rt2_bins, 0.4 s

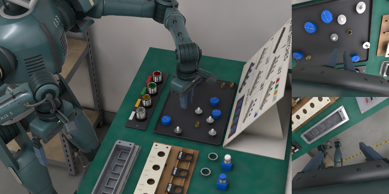R 379 -243 240, 0 0 -100, 0 -100 0, 110. L 486 229 66, 0 0 -100, -9 -100 0, 19. Base. Camera 1076 -783 1195, -44 58 -68, 82 57 -4

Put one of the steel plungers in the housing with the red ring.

0 128 128 128 128 128 128 0 152 145 124 128 127 134 211 128 128 128
